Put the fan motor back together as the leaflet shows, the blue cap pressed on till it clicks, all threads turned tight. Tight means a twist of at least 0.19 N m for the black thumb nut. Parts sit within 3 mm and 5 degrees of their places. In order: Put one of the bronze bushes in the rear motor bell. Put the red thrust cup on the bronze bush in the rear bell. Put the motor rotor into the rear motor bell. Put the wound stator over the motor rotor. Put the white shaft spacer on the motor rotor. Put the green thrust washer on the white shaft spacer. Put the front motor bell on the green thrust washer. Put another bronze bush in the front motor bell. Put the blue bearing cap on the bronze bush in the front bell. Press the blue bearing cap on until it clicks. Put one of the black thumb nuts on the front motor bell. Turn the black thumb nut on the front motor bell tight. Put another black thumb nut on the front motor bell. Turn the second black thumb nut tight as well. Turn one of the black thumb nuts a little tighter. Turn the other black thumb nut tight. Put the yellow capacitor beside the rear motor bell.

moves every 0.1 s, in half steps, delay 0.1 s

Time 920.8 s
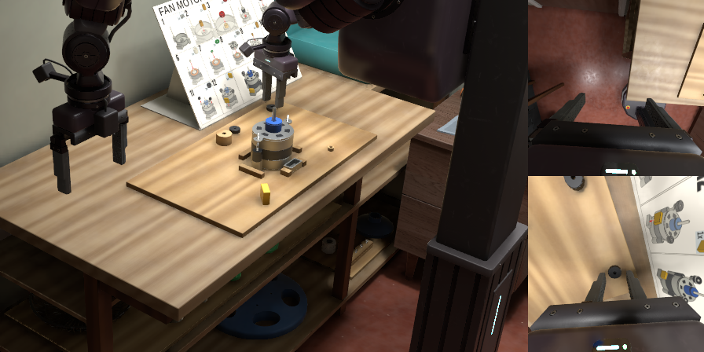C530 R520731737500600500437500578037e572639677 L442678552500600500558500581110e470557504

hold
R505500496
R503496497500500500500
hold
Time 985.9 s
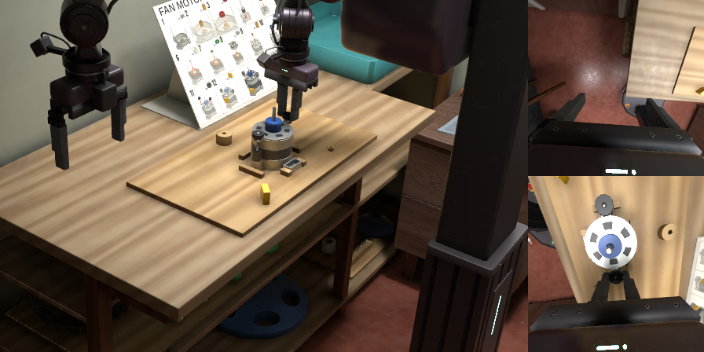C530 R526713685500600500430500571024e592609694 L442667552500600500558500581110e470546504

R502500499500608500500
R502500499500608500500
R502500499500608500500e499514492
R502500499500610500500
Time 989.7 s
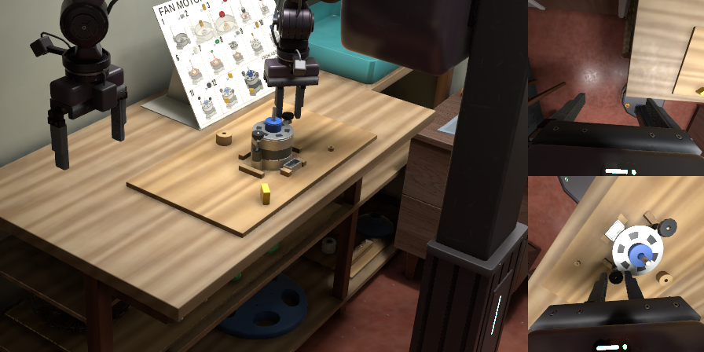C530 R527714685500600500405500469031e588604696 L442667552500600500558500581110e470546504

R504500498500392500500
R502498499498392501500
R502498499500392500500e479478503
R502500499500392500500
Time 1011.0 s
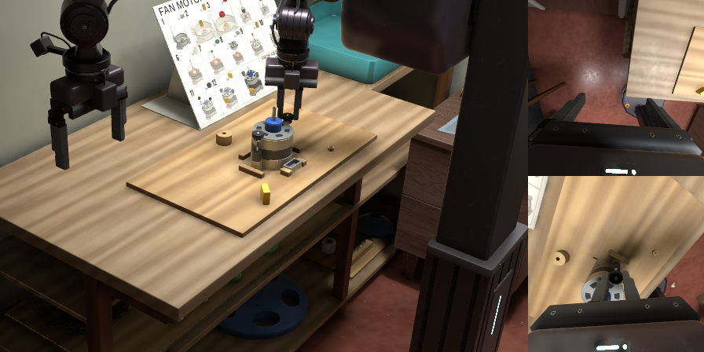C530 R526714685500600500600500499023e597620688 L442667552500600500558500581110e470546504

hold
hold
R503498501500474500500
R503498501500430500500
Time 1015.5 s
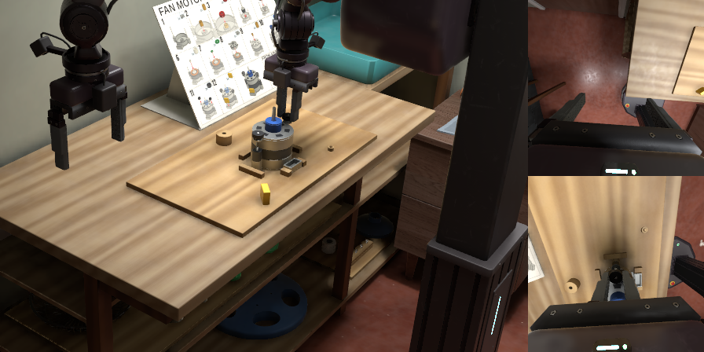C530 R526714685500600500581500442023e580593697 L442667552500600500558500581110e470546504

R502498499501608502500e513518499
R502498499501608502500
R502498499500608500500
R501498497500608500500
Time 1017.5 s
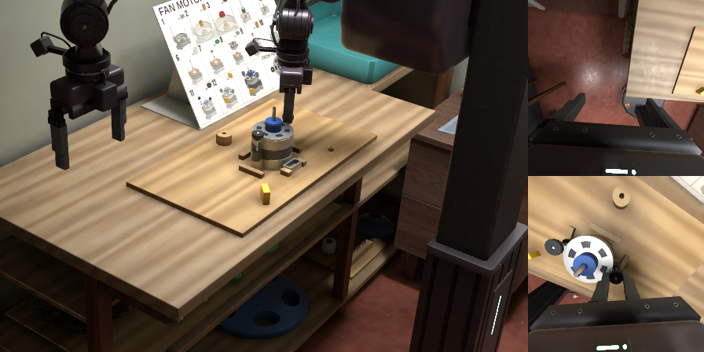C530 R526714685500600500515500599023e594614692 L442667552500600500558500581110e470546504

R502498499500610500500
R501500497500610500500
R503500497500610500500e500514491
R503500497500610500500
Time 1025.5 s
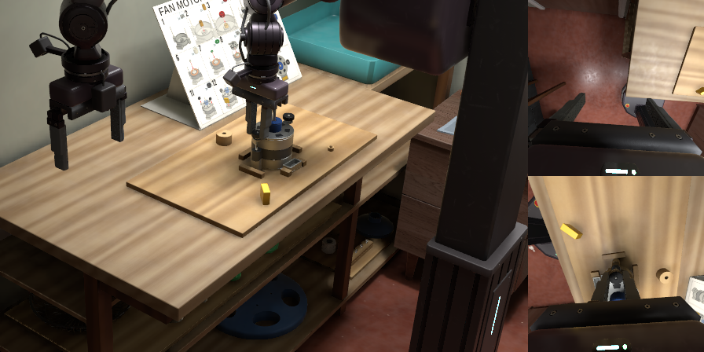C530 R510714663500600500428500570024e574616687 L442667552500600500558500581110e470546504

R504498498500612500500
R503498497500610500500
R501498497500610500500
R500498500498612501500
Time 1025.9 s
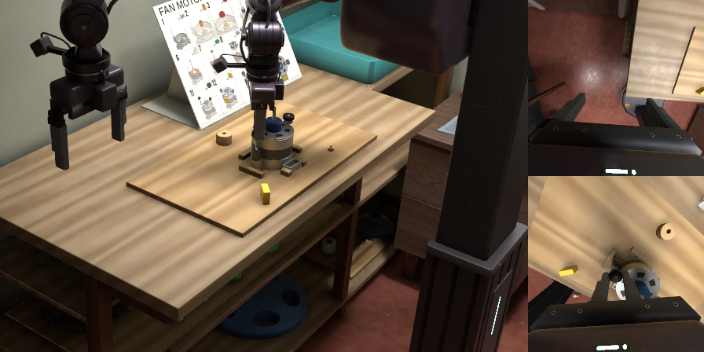C530 R510714663500600500504499600024e577621685 L442667552500600500558500581110e470546504

R503500501498612501500
R503500501500612500500e503518488
R503500501502612499500
R503500503500586500500
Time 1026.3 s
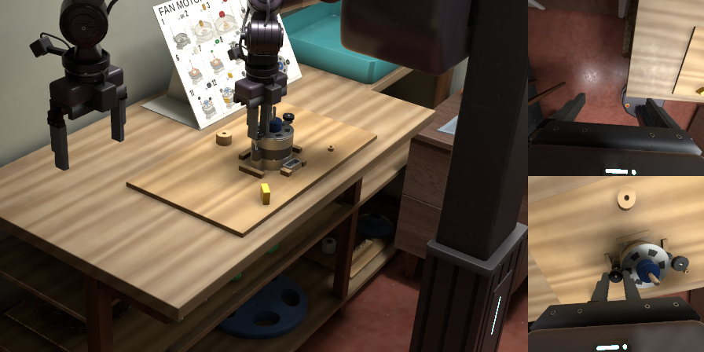C530 R510714663500600500570500571024e579625682 L442667552500600500558500581110e470546504

R504500500500542500500
hold
R504500500500502500500
hold
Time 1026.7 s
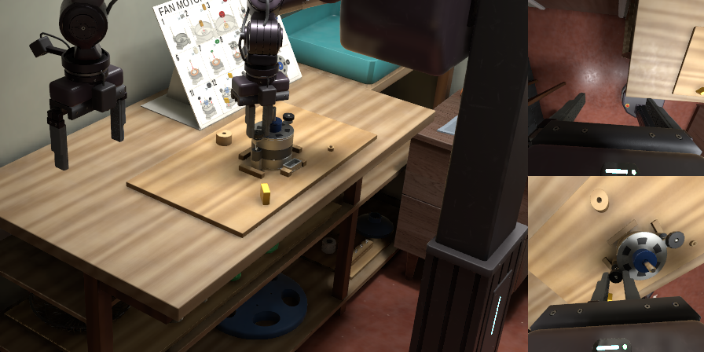C530 R510714663500600500592500539024e580628680 L442667552500600500558500581110e470546504

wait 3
R505500502500526500500
R505500502500548500500
R505500502500536500500
hold
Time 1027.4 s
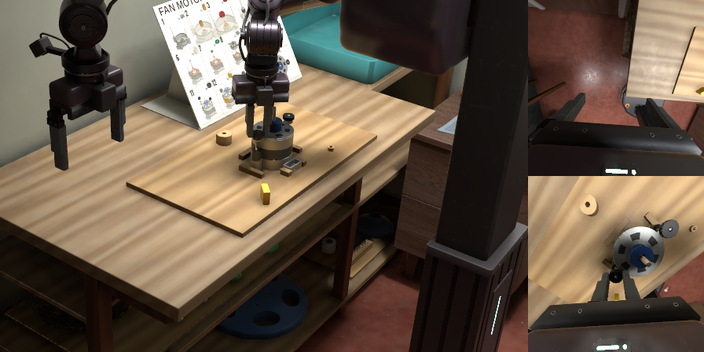C530 R510714663500600500598500519023e581629680 L442667552500600500558500581110e470546504

hold
R505500502502502499513
hold
hold
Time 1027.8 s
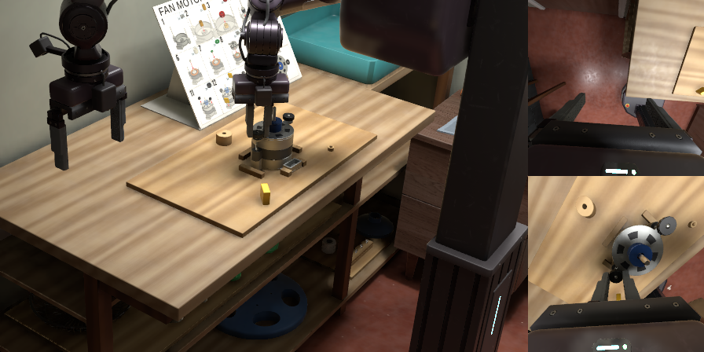C530 R510714663500600500599500516023e581629679 L442667552500600500558500581110e470546504

hold
hold
hold
R500496500
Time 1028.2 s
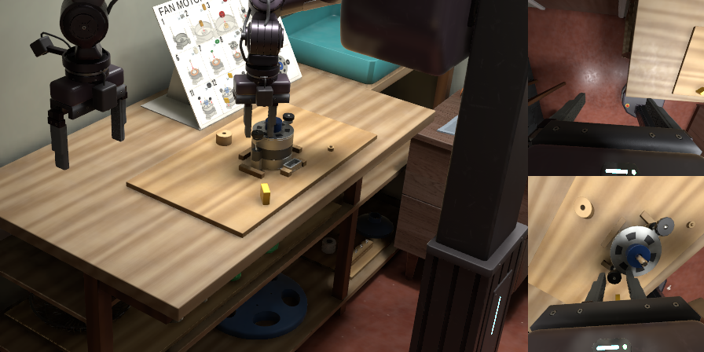C530 R510714663500600500599499516036e581629679 L442667552500600500558500581110e470546504

R499486503500494500500
R497474508498486501500
R490470517498470501500
R483470530500450500500e475464522
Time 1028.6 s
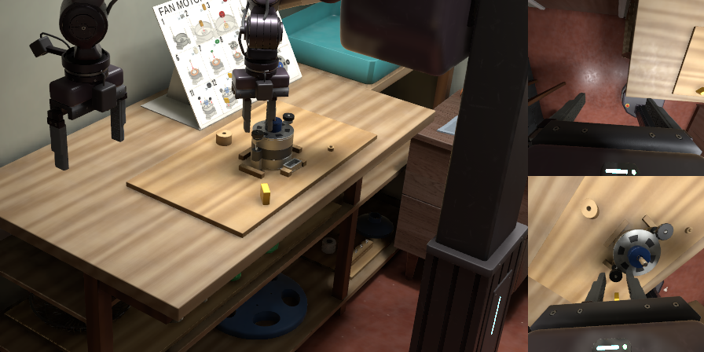C530 R509710664500600500597500524036e581628680 L442667552500600500558500581110e470546504

R475480542500430500500e465452524
R468490556500414500500e462458517
R462496563500404500500e455466507
R460498568500402500500e450466501
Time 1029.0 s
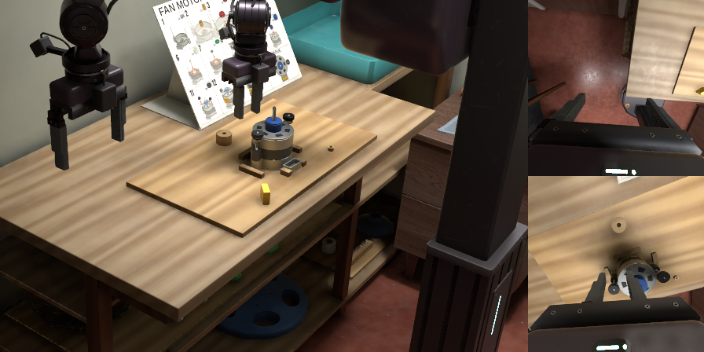C530 R503707675501600500568500573036e574620685 L442667552500600500558500581110e470546504

R463498569500400500500
R471498561501400502500
R491498548501400502500
R515496533500400500500
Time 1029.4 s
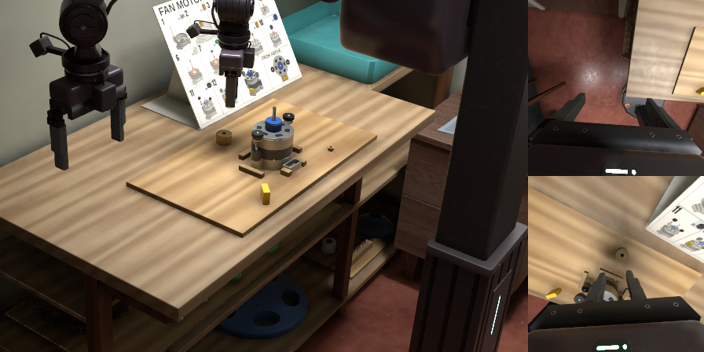C530 R495707689500600500499500600036e565612685 L442667552500600500558500581110e470546504

R541498512500400500500
R562498496501400502500
R579500485500400500500e561476534
R583498480500400500500
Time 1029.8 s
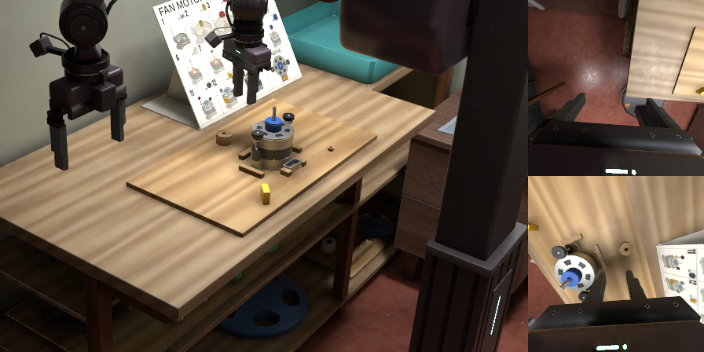C530 R504707691500600500430500571036e571608690 L442667552500600500558500581110e470546504

R578500478498402501500
R568502481498406501500
R554506484500418500500
R543512489500432500500
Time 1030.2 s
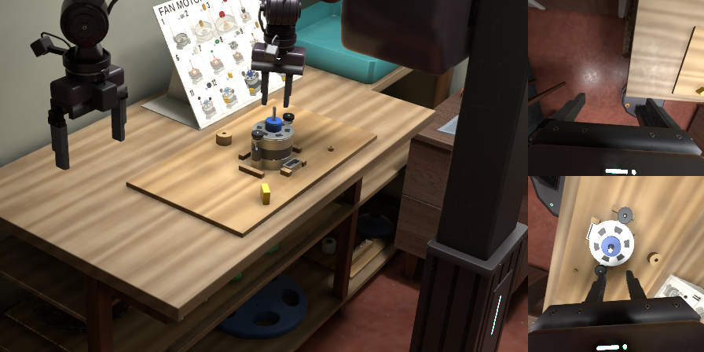C530 R521707687500600500400500506036e584603695 L442667552500600500558500581110e470546504

R532514492500454500500
R521512493500476500500
R512506497500490500500
hold
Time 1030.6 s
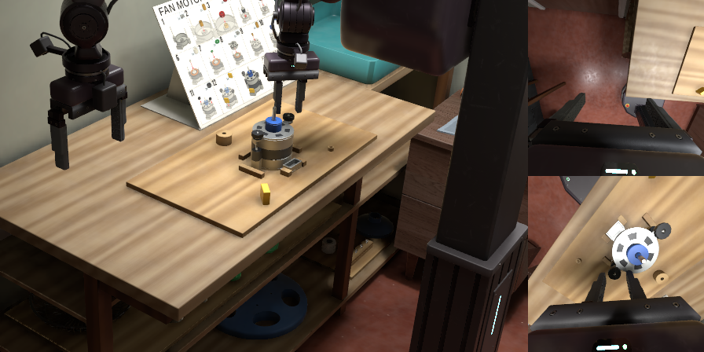C530 R526710685500600500403500476036e589602696 L442667552500600500558500581110e470546504

R502498499
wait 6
R502500499
hold
hold
hold
R503506501
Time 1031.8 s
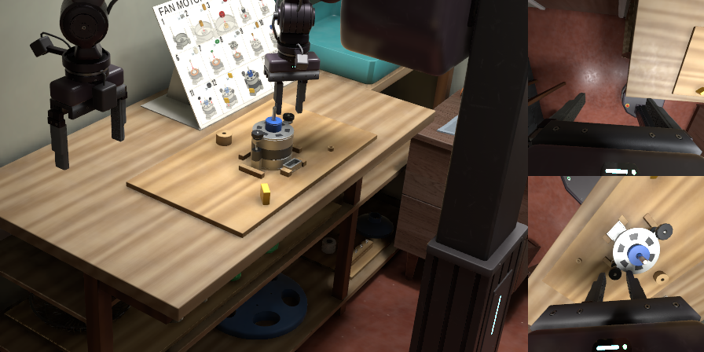C530 R526710685500600500403500476036e589602696 L442667552500600500558500581110e470546504

R503514503
R503516501
R502514499
R504508498
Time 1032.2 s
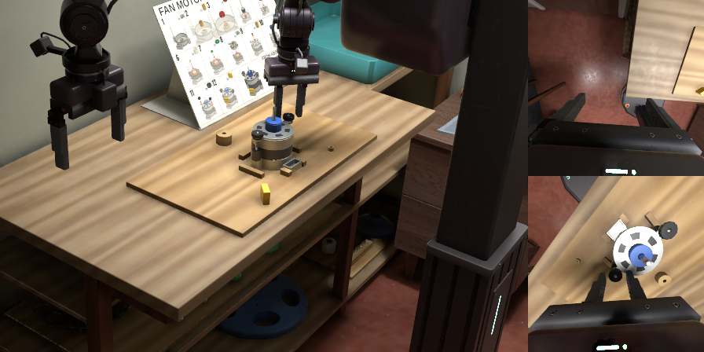C530 R527713686500600500403500476036e589603696 L442667552500600500558500581110e470546504

hold
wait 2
R502498499500500500464
hold
hold
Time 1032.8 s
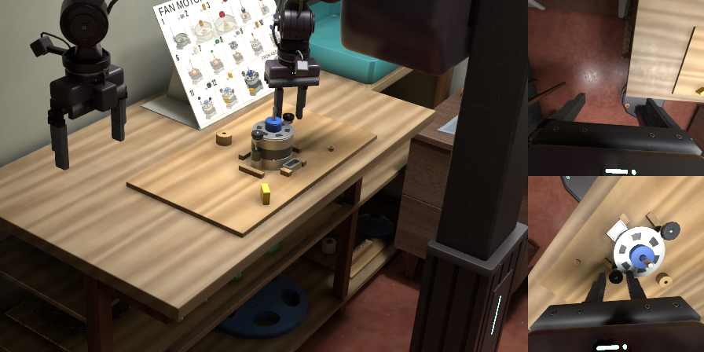C530 R527714685500600500403500476036e588603696 L442667552500600500558500581110e470546504

hold
hold
hold
R500500500500526500500
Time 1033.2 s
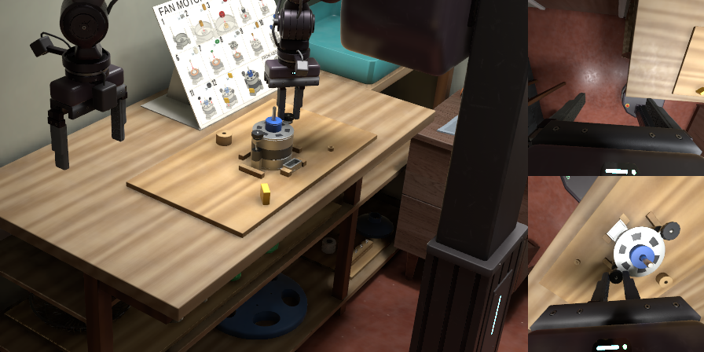C530 R527714685500600500403500476023e588603696 L442667552500600500558500581110e470546504

R500500500500570500500
R502500499500602500500
R501500497500612500500
R499498498500614500500
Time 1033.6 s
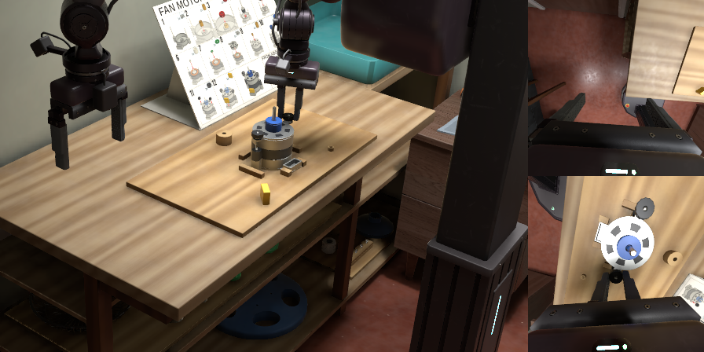C530 R527714685500600500405501531024e590606695 L442667552500600500558500581110e470546504

R500498500500616500500
R500500500501614502500
R500500500501614502500e504514494
R501500502500612500500
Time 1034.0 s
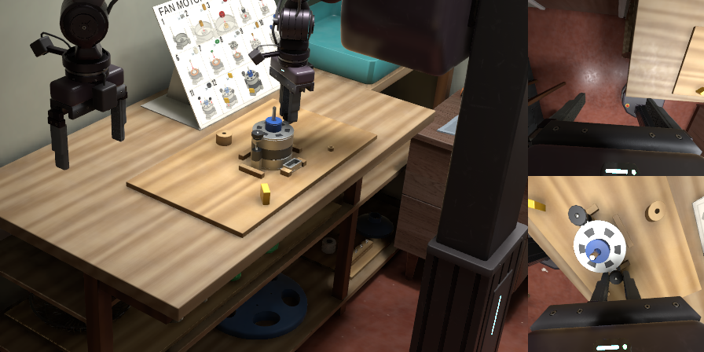C530 R527714685500600500462500592024e593611693 L442667552500600500558500581110e470546504

R501498502500612500500
R503498501502614499500
R503500501500614500500
R503500501500614500500
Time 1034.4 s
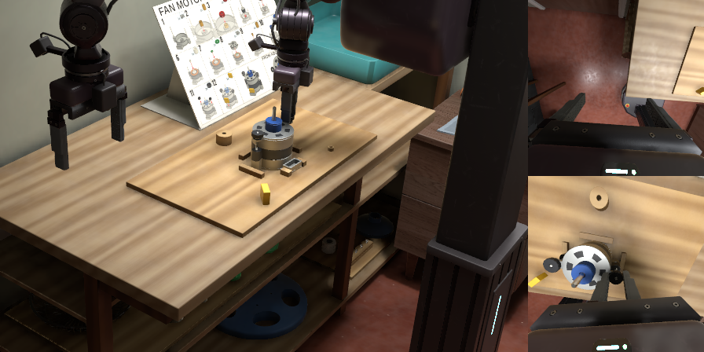C530 R526714685500600500544500590025e594614692 L442667552500600500558500581110e470546504

R504500498500612500500e500514491
R502500499500588500500
R502500499500544500500
hold
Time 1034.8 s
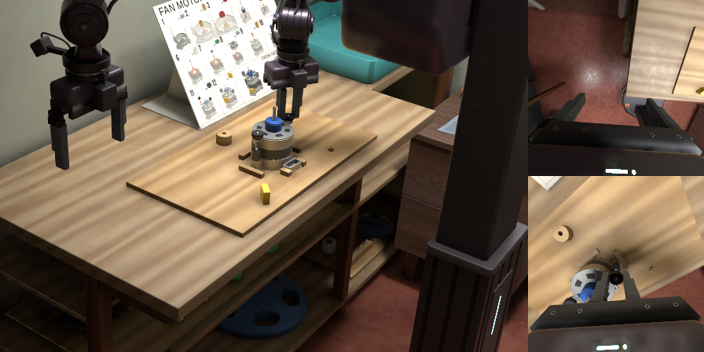C530 R527714686500600500592500539024e595617690 L442667552500600500558500581110e470546504

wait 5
R501500497500500500523
hold
hold
hold
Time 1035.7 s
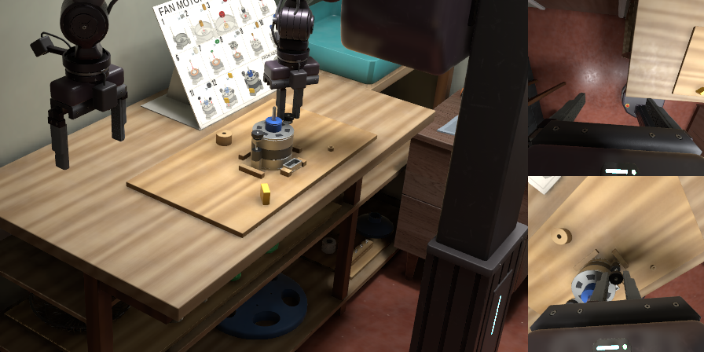C530 R527714685500600500593500538033e596617690 L442667552500600500558500581110e470546504

R503498501
hold
R503490501500498500500
R502476499500496500500
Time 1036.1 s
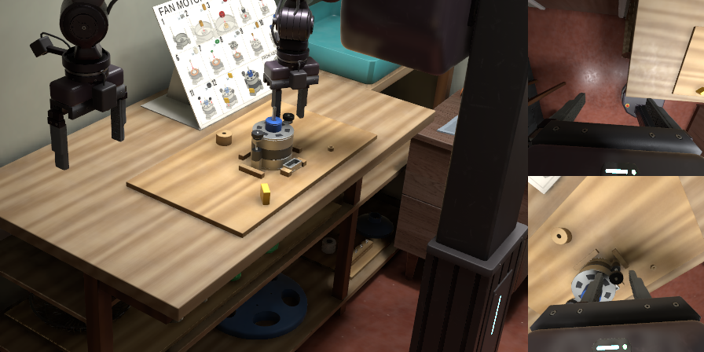C530 R527714685501600500593499537046e596617690 L442667552500600500558500581110e470546504

R500456496501490502500
R500436489500478500500
R497432479500464500500e492470517
R493444466500452500500e480458520
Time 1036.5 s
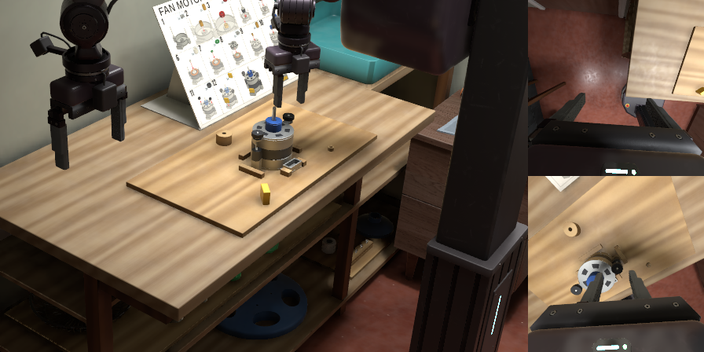C530 R526705684500600500589500546046e597614691 L442667552500600500558500581110e470546504

R491470451500446500500e467464515
R487502438499446498500e459484505
R486528425499446498500e451508493
R485542417498448501500e451524484
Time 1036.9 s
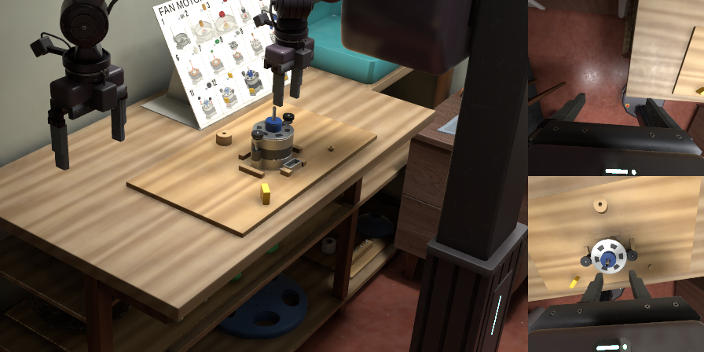C530 R524700672501600500560499580046e591607694 L442667552500600500558500581110e470546504

R485546413498450501500
R484548411500452500500
R482548412501452502500
R485548413500450500500
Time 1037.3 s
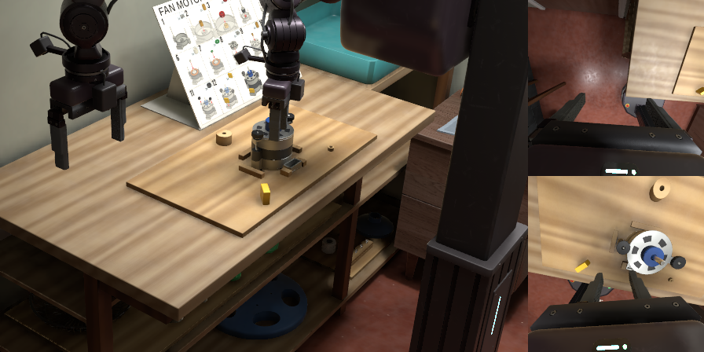C530 R520710653501600500525500597046e580614690 L442667552500600500558500581110e470546504

R484544420500454500500
R485538428500460500500
R491530445499468503500
R497520464499480503500
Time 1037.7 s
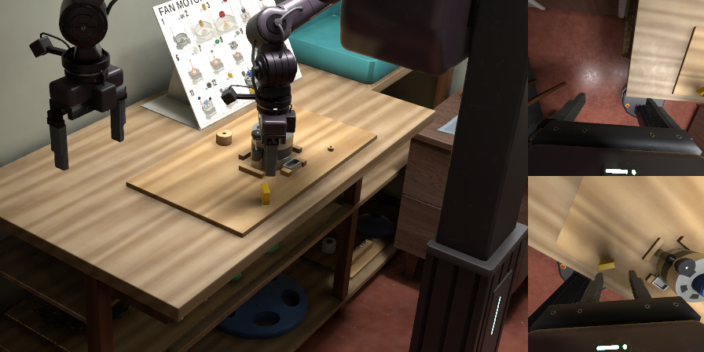C530 R516720635501600500491500600046e569621681 L442667552500600500558500581110e470546504

R500510480500490500500
R501502493500496500500
hold
hold
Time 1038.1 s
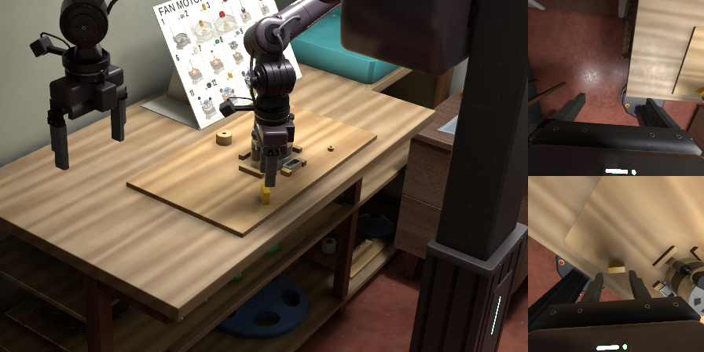C530 R515722632500600500484500599046e566623678 L442667552500600500558500581110e470546504

hold
R501520502
R499542503500498500500
R501542502
R501528502
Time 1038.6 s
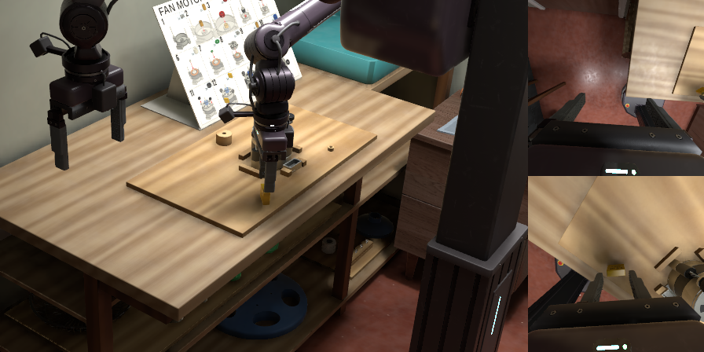C530 R515727632501600500484500599046e566625677 L442667552500600500558500581110e470546504

R503514501
hold
hold
R503498501500500500485
hold
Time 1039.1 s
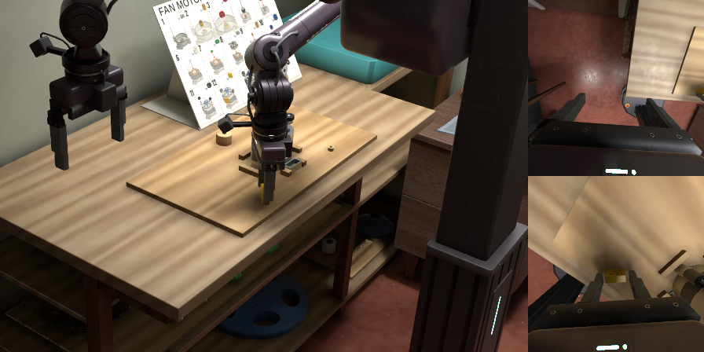C530 R515731632501600500483500599046e565626675 L442667552500600500558500581110e470546504

hold
hold
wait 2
R503498501
R508490507500504500496
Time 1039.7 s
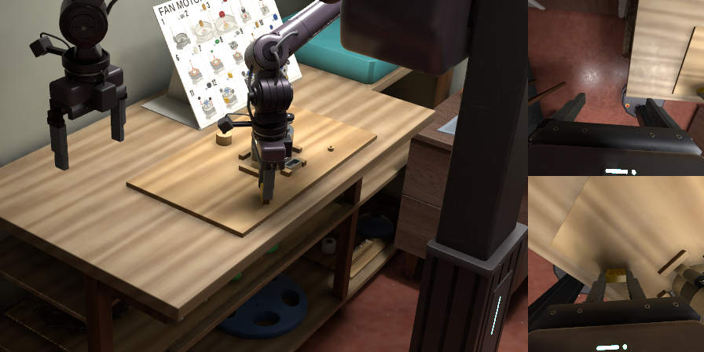C530 R515731632501600500483500599035e565626675 L442667552500600500558500581110e470546504

R514482516500508500500
R520478524501516502500
R526478530500522500500
R531484534500530500500
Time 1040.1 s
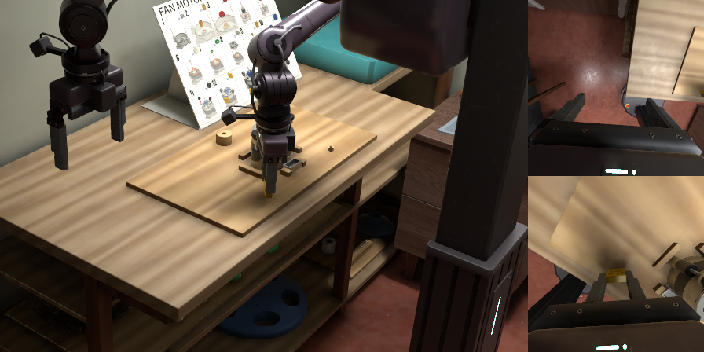C530 R517727635500600500490500600035e569625679 L442667552500600500558500581110e470546504

R531490541500534500500
R536492547500536500500
R543492551500536500500
R542494554500536500500
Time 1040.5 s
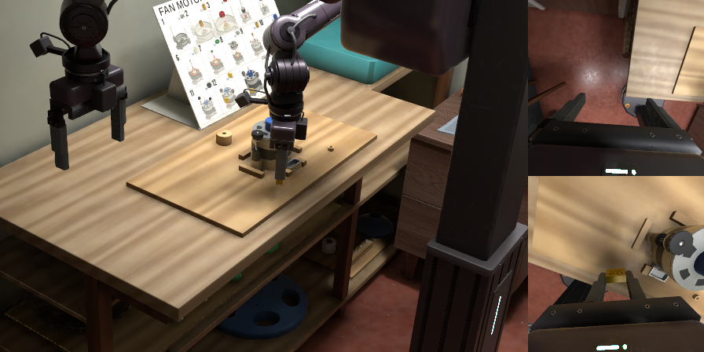C530 R522725643500600500511500599035e579623684 L442667552500600500558500581110e470546504

R536494552498536501500e544480520
R528496549500536500500
R519500548500534500500
R509502544500530500500
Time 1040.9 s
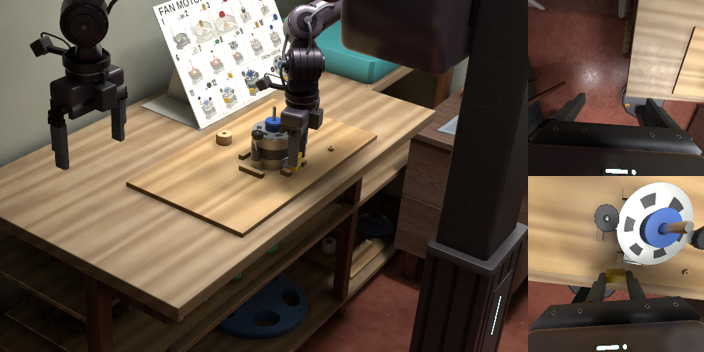C530 R531723656500600500542500591035e589619688 L442667552500600500558500581110e470546504

R496502541501526502500
R493504527500518500500
R493504518500512500500
R495502509
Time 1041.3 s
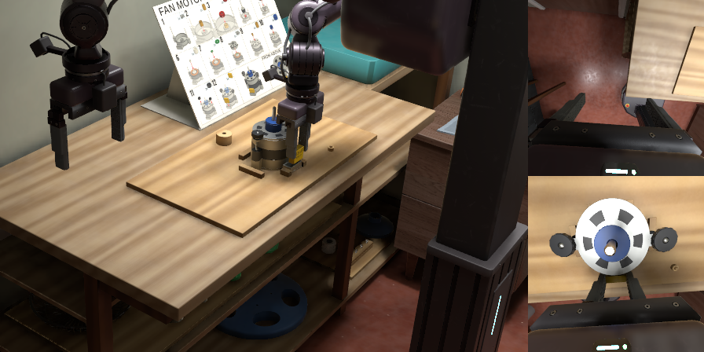C530 R531724665500600500559500581035e592618689 L442667552500600500558500581110e470546504

hold
hold
hold
hold
hold
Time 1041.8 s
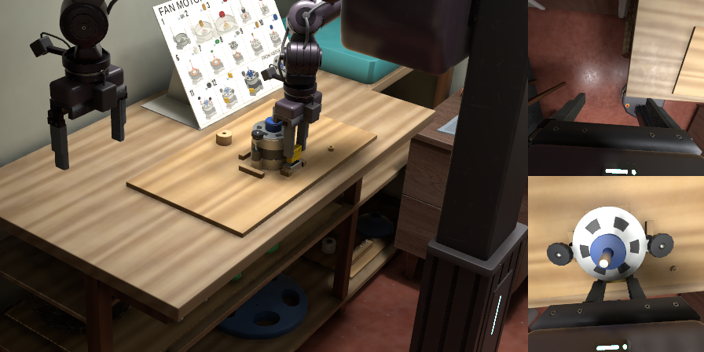C530 R530725666500600500561500579035e592619689 L442667552500600500558500581110e470546504

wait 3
R500504496507500515500
R499508494511500530500
R505508496512500532500
R506504499509502525500
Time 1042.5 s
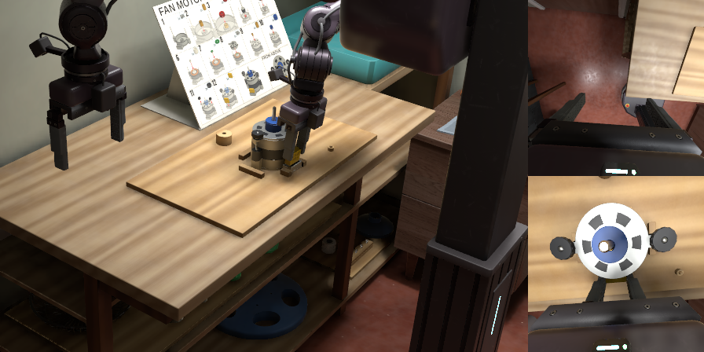C530 R530726665487599505561504579035e598618689 L442667552500600500558500581110e470546504

R507502501505500515500
R505500502502500505500
R506500499
R504502498499500498500
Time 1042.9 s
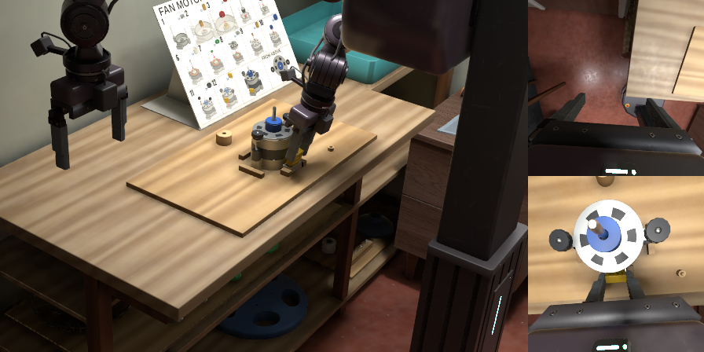C530 R531727665478597509560507579035e604617689 L442667552500600500558500581110e470546504

R502504499496500491500
R502506499493500484500
R502504499496500486500
hold
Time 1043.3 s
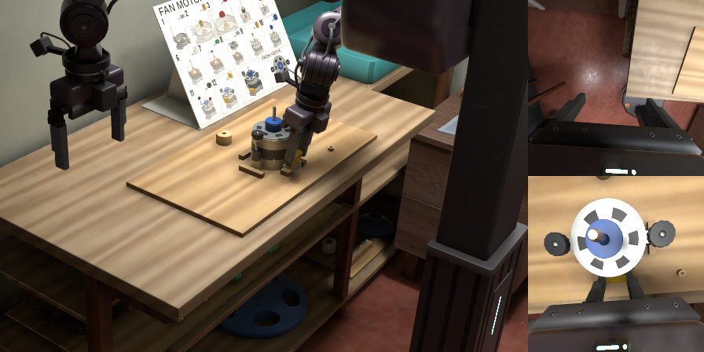C530 R531728665486599505561505579035e601618689 L442667552500600500558500581110e470546504

hold
R504498498498500501500
Re493496503
hold
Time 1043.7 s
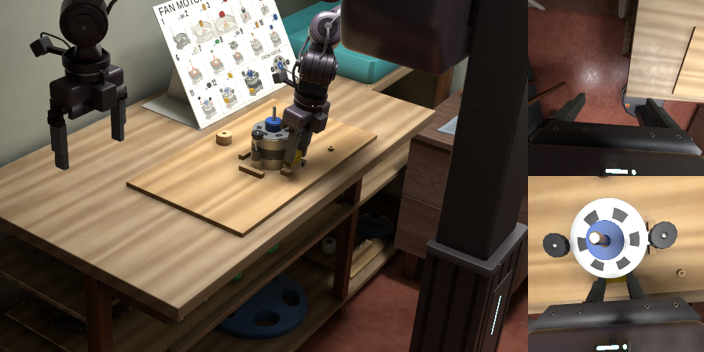C530 R531728665486599505561504579035e600619689 L442667552500600500558500581110e470546504

hold
R500504500496500486500
R498508501491500475500
R498508501492500482500
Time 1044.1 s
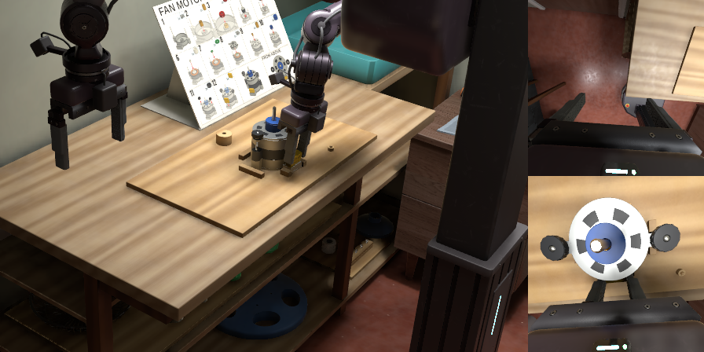C530 R530729665493600503561502579035e597619689 L443667552500600500558500581110e470546504

R498506501496500491500
hold
hold
hold
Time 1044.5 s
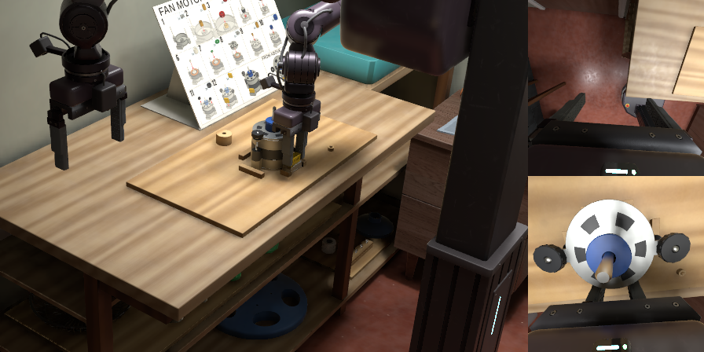C530 R530730665500600500561500579035e591621687 L442667552500600500558500581110e470546504

hold
R500500500500500500513
hold
hold
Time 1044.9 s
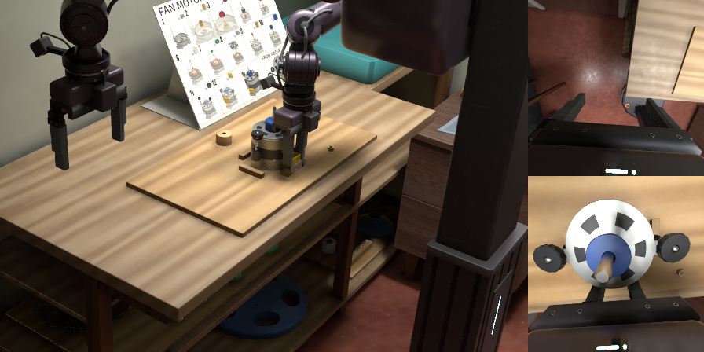C530 R530730665500600500561500579035e591621687 L442667552500600500558500581110e470546504

hold
R502500499
hold
R502496499
R504488498
